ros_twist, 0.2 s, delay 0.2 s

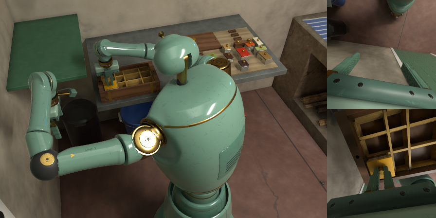R 604 -40 89, 0 0 -100, -58 -82 0, 12. L 455 348 228, 0 0 -100, -76 65 0, 110. Base. Camera -369 694 1124, 45 -53 -72, -77 -63 -2

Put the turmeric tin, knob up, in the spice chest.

right_twist: {linear: {x: -0.002, y: 0.002, z: -0.052}, angular: {x: 0.00, y: 0.00, z: 0.00}}
right_gripper: {position: 0.000}
left_twist: {linear: {x: 0.000, y: 0.000, z: 0.000}, angular: {x: 0.00, y: 0.00, z: 0.00}}
left_gripper: {position: 0.110}
cmd_vel: {linear: {x: 0.000, y: 0.000}, angular: {z: 0.00}}
